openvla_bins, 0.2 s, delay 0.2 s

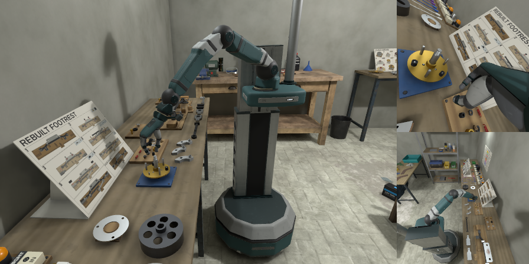R -196 79 969, 4 92 39, -84 24 -49, 10, tips 15 29 124, 16 64 125, 7 44 74. Base. Camera 508, -4 -92 -39

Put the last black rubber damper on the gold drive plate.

125 128 142 130 131 129 27 128 128 128 128 128 128 128 128 128 128 128 128
